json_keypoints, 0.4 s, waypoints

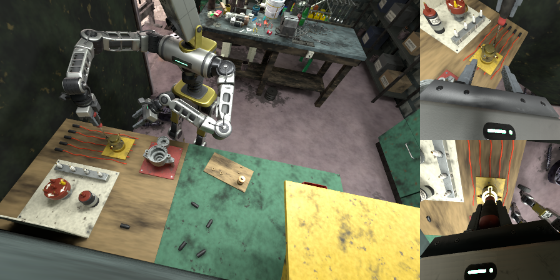R 547 -198 237, 0 0 -100, -82 -57 -1, 29. L 443 -59 217, 53 -58 -61, -74 -67 0, 56. Base. Camera 835 490 996, -52 -19 -83, -47 88 9
{"right": {"points": [546.6, -198.6, 357.4, 567.4, -184.4, 237.5, 526.9, -212.3, 237.2]}, "left": {"points": [378.8, 10.6, 290.3, 415.0, -84.8, 216.8, 470.8, -33.9, 217.0]}, "base": [0.0, 0.0, 0.000]}

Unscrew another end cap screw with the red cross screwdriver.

{"right": {"points": [545.2, -198.9, 355.4, 546.9, -178.8, 235.5, 544.2, -218.0, 235.4]}, "left": {"points": [379.0, 10.5, 290.1, 415.2, -84.9, 216.6, 471.0, -34.0, 216.7]}}
